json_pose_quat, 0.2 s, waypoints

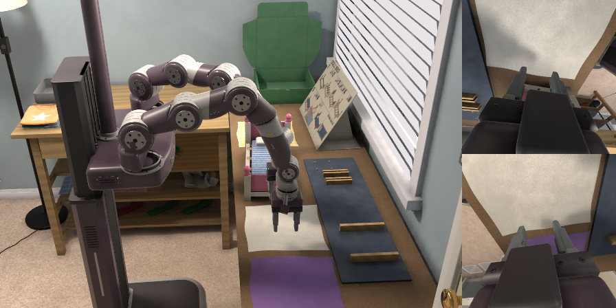R 501 -234 830, 1 0 -100, 100 -7 0, 55. L 509 -63 835, -1 0 -100, -100 7 1, 50. Base. Camera 241 -1549 1876, 6 86 -50, 100 -8 -2
{"right": {"position": [0.501, -0.234, 0.830], "rotation": [0.000, 0.730, 0.684, 0.003], "gripper": 0.055}, "left": {"position": [0.509, -0.063, 0.835], "rotation": [0.002, 0.681, -0.732, -0.003], "gripper": 0.050}, "base": [0.000, 0.000, 0.000]}

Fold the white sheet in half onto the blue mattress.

{"right": {"gripper": 0.049}, "left": {"position": [0.509, -0.062, 0.835], "rotation": [0.002, 0.682, -0.731, -0.002]}}
